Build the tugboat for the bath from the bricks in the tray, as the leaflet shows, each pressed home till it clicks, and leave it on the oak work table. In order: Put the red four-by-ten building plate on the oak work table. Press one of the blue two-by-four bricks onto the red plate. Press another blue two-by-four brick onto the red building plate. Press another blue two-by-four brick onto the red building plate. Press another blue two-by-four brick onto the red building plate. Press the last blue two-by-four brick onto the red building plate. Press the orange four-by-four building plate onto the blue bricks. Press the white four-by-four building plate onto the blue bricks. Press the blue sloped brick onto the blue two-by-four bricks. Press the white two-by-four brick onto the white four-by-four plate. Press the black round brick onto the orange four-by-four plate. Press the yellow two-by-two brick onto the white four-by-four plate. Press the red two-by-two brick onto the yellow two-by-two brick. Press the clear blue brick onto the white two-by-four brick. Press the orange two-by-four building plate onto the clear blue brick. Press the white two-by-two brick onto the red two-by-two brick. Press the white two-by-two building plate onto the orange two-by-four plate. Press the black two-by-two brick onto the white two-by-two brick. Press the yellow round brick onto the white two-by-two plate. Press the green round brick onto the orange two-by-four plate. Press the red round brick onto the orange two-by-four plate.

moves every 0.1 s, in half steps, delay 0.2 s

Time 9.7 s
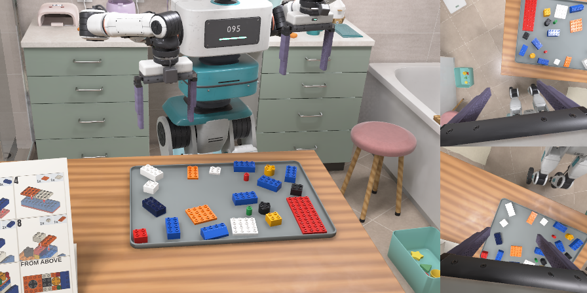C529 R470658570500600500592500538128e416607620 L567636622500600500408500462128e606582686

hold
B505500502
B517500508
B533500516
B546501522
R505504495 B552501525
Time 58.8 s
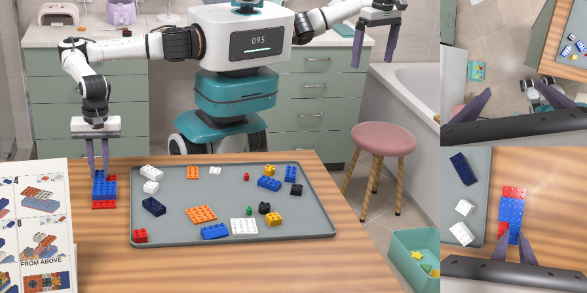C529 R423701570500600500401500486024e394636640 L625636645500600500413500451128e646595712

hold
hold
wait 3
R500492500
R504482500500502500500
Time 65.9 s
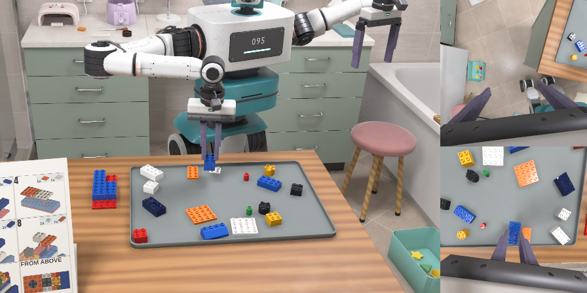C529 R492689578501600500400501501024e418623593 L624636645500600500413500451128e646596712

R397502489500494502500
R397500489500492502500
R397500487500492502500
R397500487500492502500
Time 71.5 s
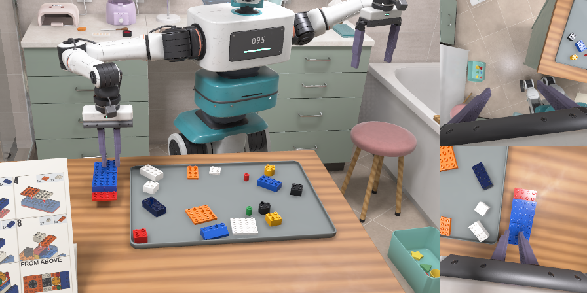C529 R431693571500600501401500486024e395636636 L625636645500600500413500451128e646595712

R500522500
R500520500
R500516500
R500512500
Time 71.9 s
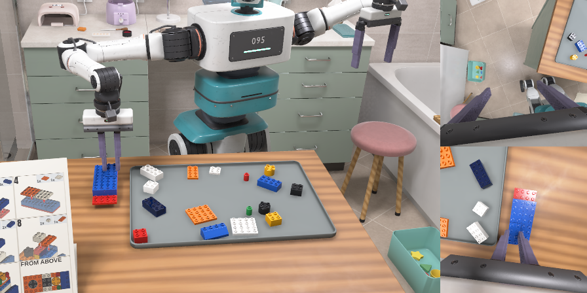C529 R431697571500600501401500486024e395635636 L624636645500600500413500451128e646595712

R500508500
R500506500
R500504500
R500504500
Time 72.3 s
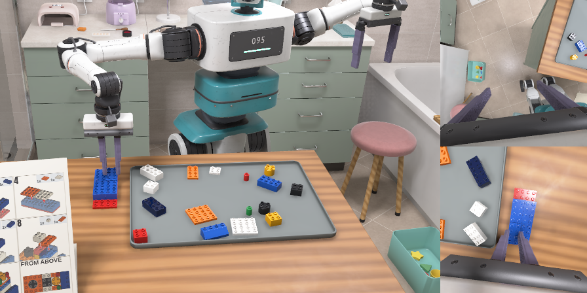C529 R431699571500600501401500486024e395635636 L625636645500600500413500451128e646595712

hold
hold
R500500500
R500498500500500500510
R500498500500500500509
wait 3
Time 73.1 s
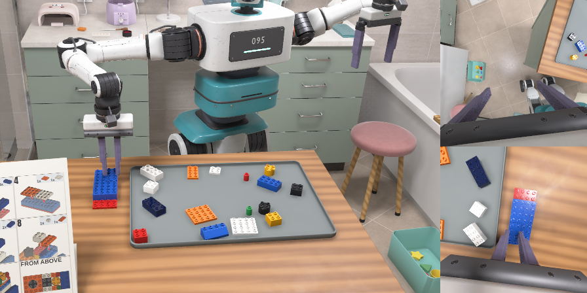C529 R431699571500600501401500486033e395635636 L625636645500600500413500451128e646595712

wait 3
R500494500
R500490500
R502492500
R504498500498500500500
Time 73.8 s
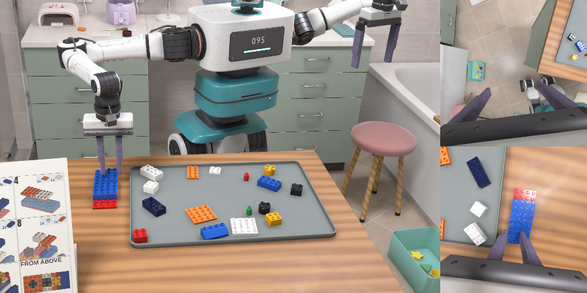C529 R431698571500600501401500486033e394635636 L625636645500600500413500451128e646595712

hold
hold
R500500500
R500500500500500500480
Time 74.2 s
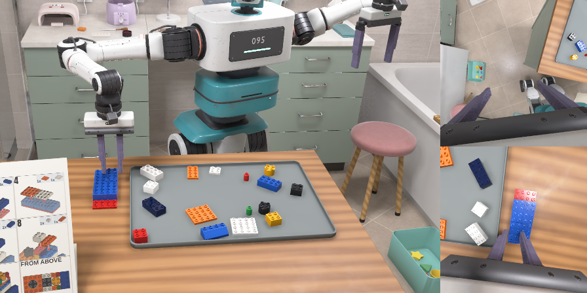C529 R432698571500600500401500486033e394635637 L625636645500600500413500451128e646595712

hold
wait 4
R500502500
R500508500
R500518500
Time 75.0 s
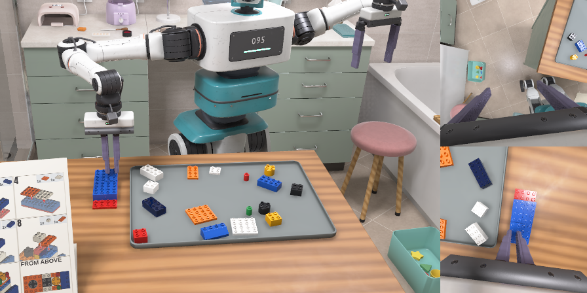C529 R432698571500600500401500486013e394635637 L625636645500600500413500451128e646595712

R500526500e500506502
R500532500
R498542500
R498544500
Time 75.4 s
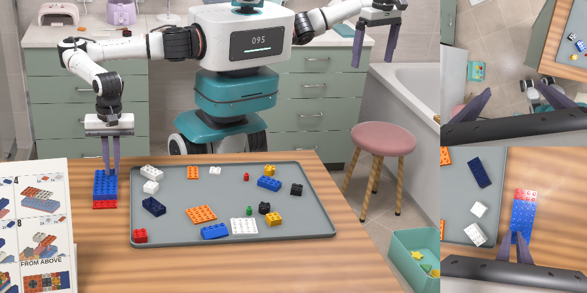C529 R432700571500600499401499486013e395635637 L625636646500600500413500451128e647595712

hold
R498534500
R498514500
R500502500
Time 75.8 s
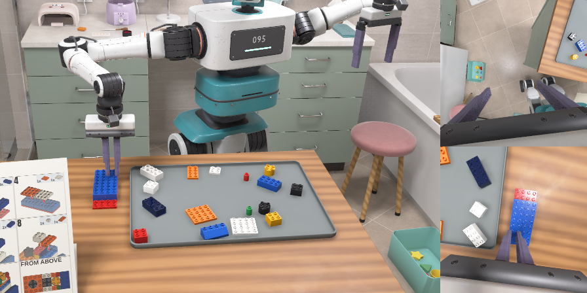C529 R432700571499600499401499486013e395635636 L625636646500600499413499451128e647595712

R500502500
hold
hold
hold
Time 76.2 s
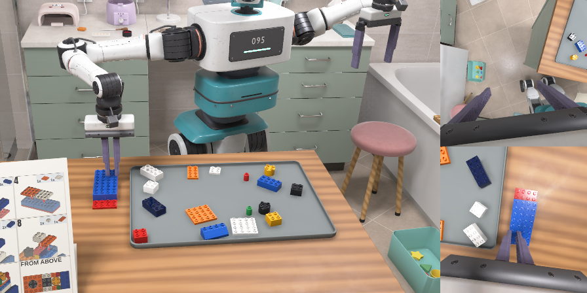C529 R432700571500600500401500486013e395635636 L625636645500600500413500451128e646595712

R500496500
R504488500
R526474501500506500500
R552464501500512500540e506498468
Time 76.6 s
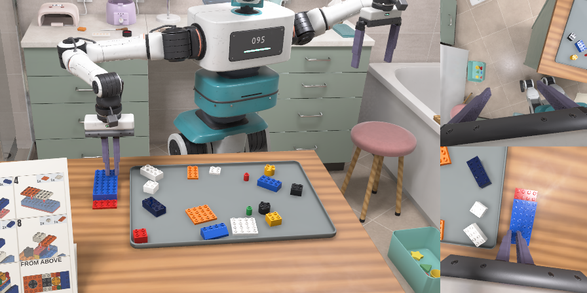C529 R433698571500600500401500487013e395635636 L624636645500600500413500451128e646595712

R576474500500516500540e513496447
R592492499500518500540
R598500501500518500540
R600500501500518500528
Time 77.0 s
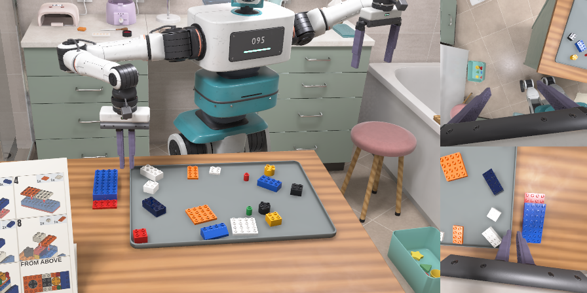C529 R451693571500600500400500499047e397633626 L625636645500600500413500451128e646595712

R600500501502518498500
R600502501500518498500
R598502501500518498500
R598500501500518498500
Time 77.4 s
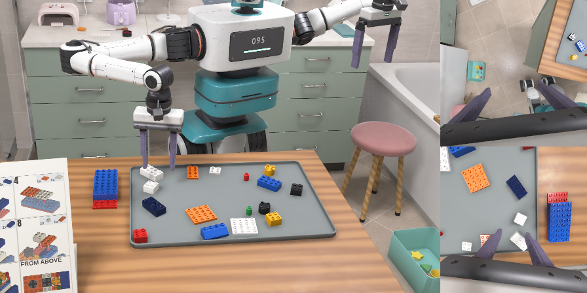C529 R470694572499600500401499511065e405628608 L625636645500600500413500451128e646595712

R598500499500518498500e566470427
R598500501500518498500e576474428
R598498499500518498500e577480436
R598502501500516498500e583482442
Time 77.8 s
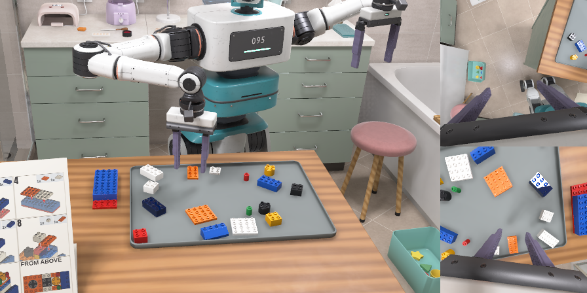C529 R495694572500600500404499527065e420623591 L625636645500600500413500451128e646595712

R600500501500516500500
R598500501500518500500
R598500501500518498500
R598500501500518498500
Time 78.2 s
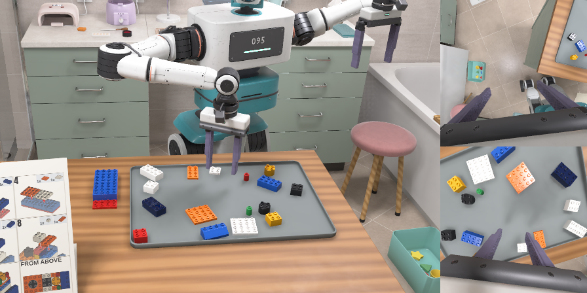C529 R514694572499600500407499538065e441619579 L625636645500600500413500451128e646595712

R594500499498516498500
R588502500498514498500
R574506500500512498500
R556510501500510498500
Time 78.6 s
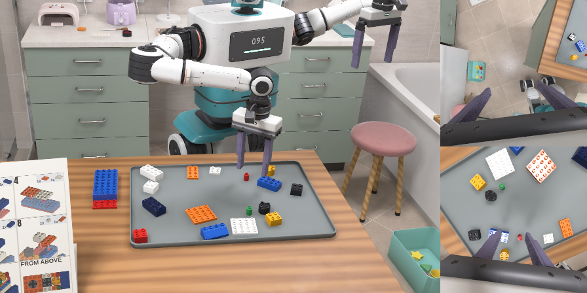C529 R538694572499600500413499550065e461618573 L625636645500600500413500451128e646595712

R532514500
R514516499
R504510500
R500504500
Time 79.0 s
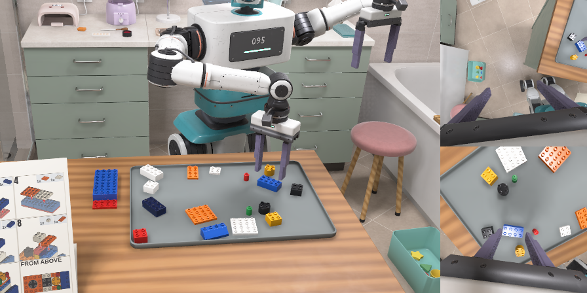C529 R544697572500600500415500553065e469620572 L625636645500600500413500451128e646595712

hold
hold
hold
R500510500
R500518500
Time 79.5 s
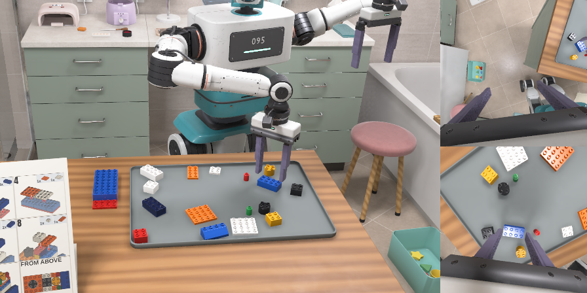C529 R544697572500600500415500553065e469620572 L625636645500600500413500451128e646595712

R500520500
R502514500
R502506500
R500502500
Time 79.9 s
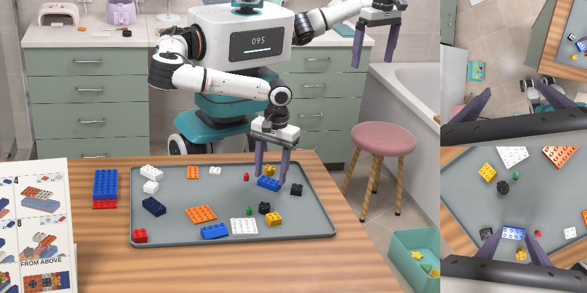C529 R544701572500600500415500553065e470622572 L625636645500600500413500451128e646595712

R498500500500500500460
R500500500500500500460
R500500500500500500460
R500500500500500500460
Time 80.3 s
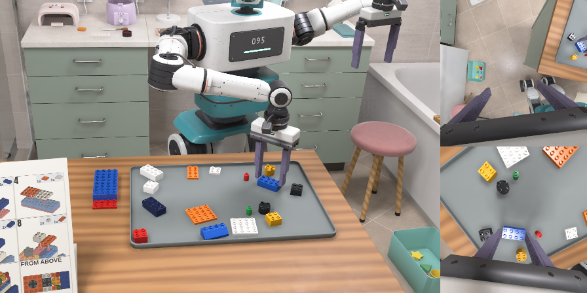C529 R544701572500600500415500553057e470622572 L624636645500600500413500451128e646595712

R500500500500500500490
R500500500500500500490
R500500500500500500490
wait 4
R500472500e502478502
R496446498
R474444493500494500500
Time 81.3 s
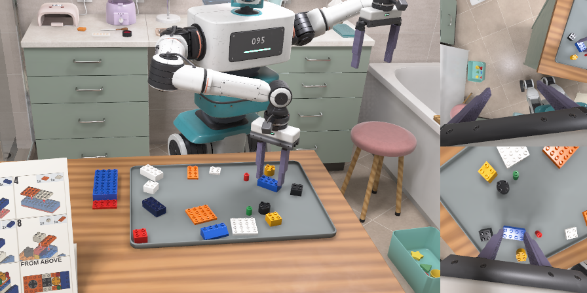C529 R544699572500600500415500553056e470620572 L625636645500600500413500451128e646595712

R447458487500488500500
R423476480500484500500
R407492475500484502500
R401498473500484502500
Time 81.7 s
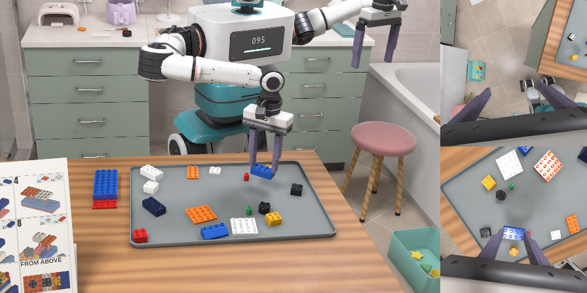C529 R533689569501600500411501546056e458616574 L625636645500600500413500451128e646595712

R401500475502482502500
R401502475500482502500
R403502473500482500500
R403500473500482500500
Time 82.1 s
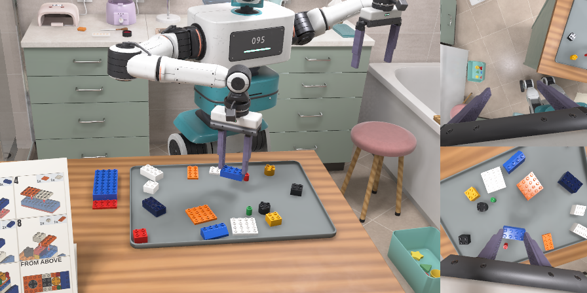C529 R508689563500600500405501532056e437619580 L625636645500600500413500451128e646595712

R401500475500484502500
R403500475500484502500
R403500473500482502500
R401500473500482502500
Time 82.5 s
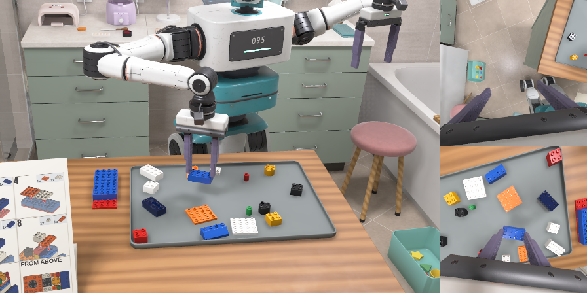C529 R486689557501600500402501519056e421623590 L625636645500600500413500451128e646595712

R401500473500482502500
R403500473500482500500
R403500473498484500500
R401502475498484502500
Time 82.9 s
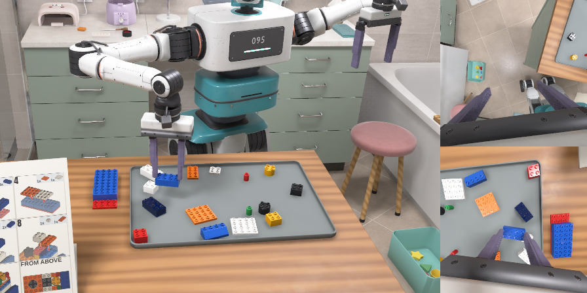C529 R467689552501600501400501507056e410626601 L625636645500600500413500451128e646595712

R403502475500482502500
R407500475500482502500
R411502475500484502500
R423506480500486500500
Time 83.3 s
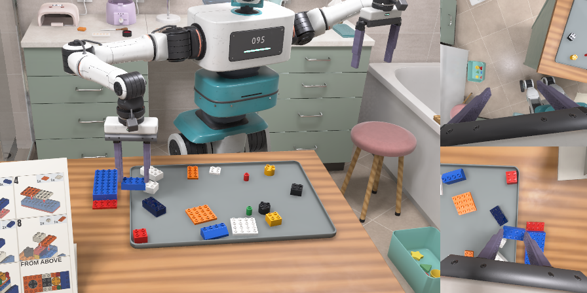C529 R443690545500600500400500492056e405628609 L625636645500600500413500451128e646595712

R441510485498490500500
R465514490
R486516495
R496510498
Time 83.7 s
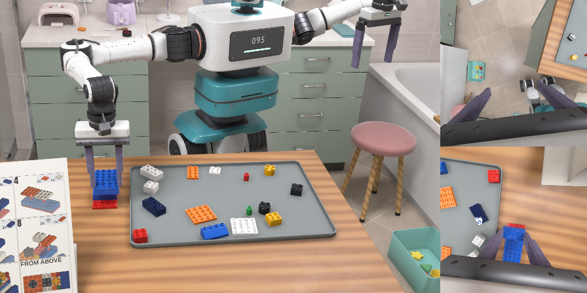C529 R432692543501600500401501487056e403629612 L624636645500600500413500451128e646595712

hold
R500500500500498500500
hold
hold
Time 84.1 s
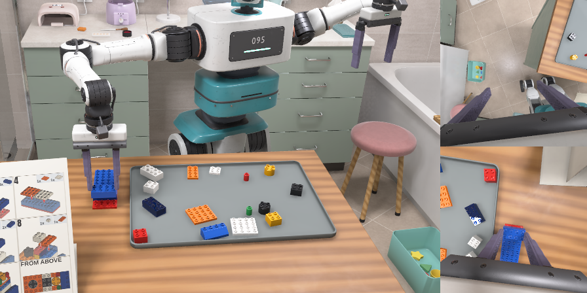C529 R431693542500600500401500486056e403629612 L625636645500600500413500451128e646595712

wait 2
R500504500
R500510502500498500500
R500520502
R500526500
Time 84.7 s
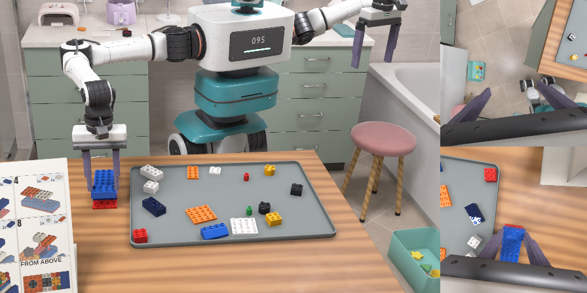C529 R431694542500600500401500485056e403629612 L625636645500600500413500451128e646595712

R500522500
R500512502
R500508504
R500506502
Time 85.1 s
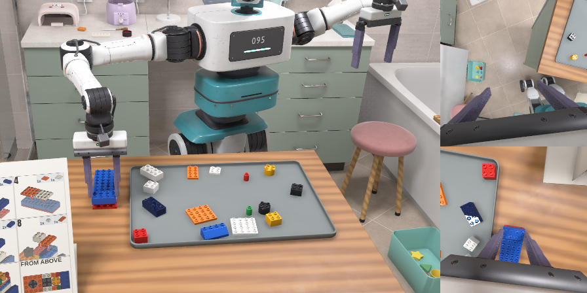C529 R431698543500600500401500485056e403629612 L625636645500600500413500451128e646595712

R500506500
R500508500
R500514500
R500522500
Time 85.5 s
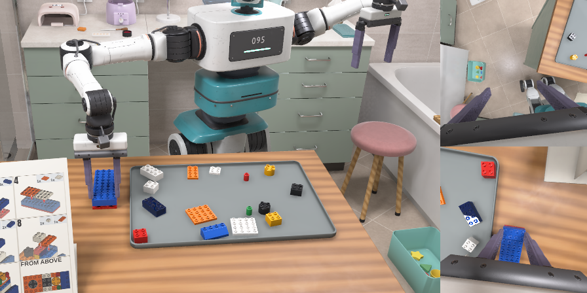C529 R431700543500600500401500485056e403629612 L625636645500600500413500451128e646595712

R500530500
R500536500
R500532500
R498530500
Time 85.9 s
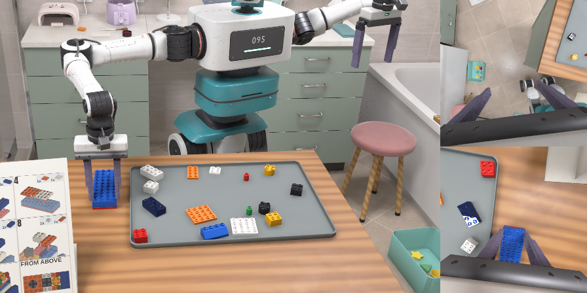C529 R431701543500600499401500485057e403629612 L625636646500600500413500451128e646595712

R498516500
R500504500
R500500500
hold
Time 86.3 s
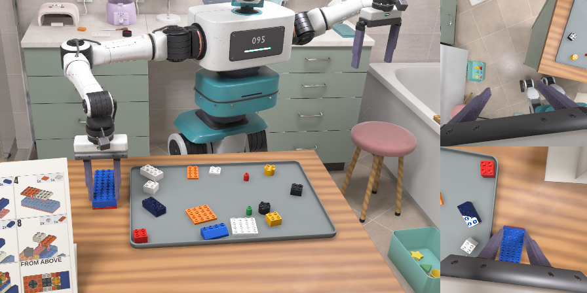C529 R431701543500600500401500485056e403629612 L625636645500600500413500451128e646595712

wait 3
R500498500500500500510
R500498500500500500509
hold
hold
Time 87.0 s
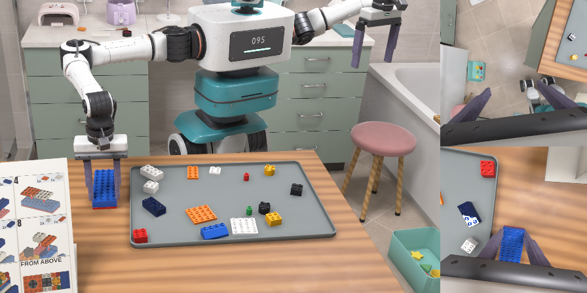C529 R431701543500600499401500485056e402629613 L625636645500600500413500451128e646595712

hold
hold
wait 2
R500492500
R504482500
